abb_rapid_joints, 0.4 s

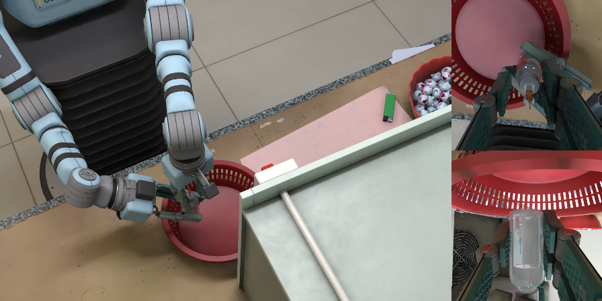R joints 35 -11 68 46 -72 -64, 550 52 109, 37 81 -45, -91 41 0, 28. L joints 80 -18 20 -3 -101 -155, 549 53 172, 0 0 -100, 15 -99 0, 31. Torso joints 288. Camera 1103 -139 1304, -46 22 -86, 44 90 -1
T_ROB_R: MoveAbsJ [34.9,-10.9,68.1,46.4,-72.0,-64.3], vmax, fine, tool0;
T_ROB_R: g_MoveTo 28.0;
T_ROB_L: MoveAbsJ [80.0,-17.6,20.5,-3.0,-100.9,-154.8], vmax, fine, tool0;
T_ROB_L: g_MoveTo 31.4;
Set_torso [287.7];

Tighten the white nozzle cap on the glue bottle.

T_ROB_R: MoveAbsJ [34.8,-10.9,68.1,46.4,-72.0,-64.2], vmax, fine, tool0;
T_ROB_R: g_MoveTo 0.2;
T_ROB_L: MoveAbsJ [80.6,-17.5,19.3,-2.7,-100.3,-144.8], vmax, fine, tool0;
